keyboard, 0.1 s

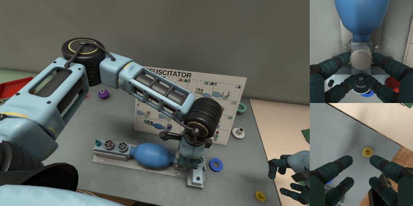R 354 454 97, 0 100 0, 32 0 -95, 23, tips 19 -20 131, 19 20 131, -19 20 131, -19 -20 131. L 101 490 180, -1 100 0, 17 0 99, 26, tips 18 20 131, 19 -21 131, -19 -11 128, -19 11 128. Base. Camera 585, 0 77 64, 100 0 0

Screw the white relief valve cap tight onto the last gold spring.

L> a2 s4 e12 x14
